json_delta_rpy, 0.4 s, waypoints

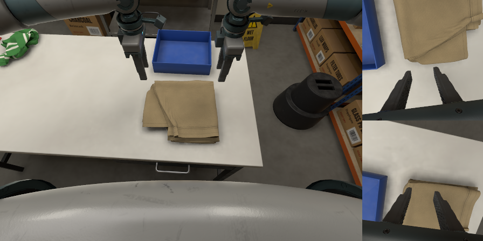R 564 -150 977, 1 0 -100, -100 0 -1, 50. L 570 135 979, 0 0 -100, -100 0 0, 50. Base. Head 0 63. Camera 119 -3 1458, 45 0 -89, 0 -100 0

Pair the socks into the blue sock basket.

{"right": {"position": {"x": 0.5, "y": 1.4, "z": -0.2}, "rotation": {"roll": -0.2, "pitch": 0.0, "yaw": 0.0}}, "left": {"position": {"x": 0.5, "y": 1.6, "z": -0.5}, "rotation": {"roll": -0.1, "pitch": 0.0, "yaw": 0.0}}, "base": {"forward": 3.0, "left": 37.5, "turn_left": -0.2}}
